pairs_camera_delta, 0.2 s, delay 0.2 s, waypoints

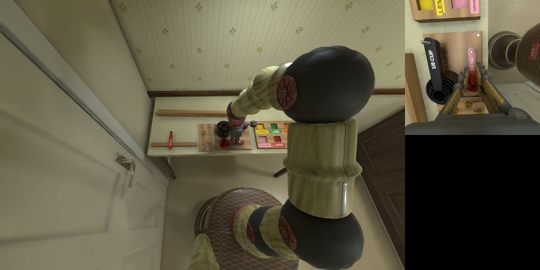R 170 30 892, 11 47 88, 1 88 -47, 17. Camera 866, 0 -46 -89

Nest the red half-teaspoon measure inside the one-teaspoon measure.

position x=+0 y=+0 z=-1 rotation rx=+0.1 ry=+0.0 rz=+0.0 grip=+11
